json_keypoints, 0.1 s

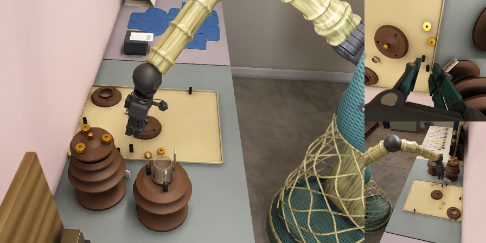R 886 -362 937, 15 -14 -98, 67 74 0, 28. Base. Camera 1189 420 1765, -39 -62 -69, -87 49 5
{"arm": {"points": [867.8, -345.0, 1053.9, 870.1, -380.1, 936.7, 902.5, -344.6, 936.6]}, "base": [0.0, 0.0, 0.000]}

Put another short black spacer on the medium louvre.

{"arm": {"points": [862.8, -358.1, 1008.1, 869.8, -393.0, 891.0, 898.3, -354.3, 891.0]}}
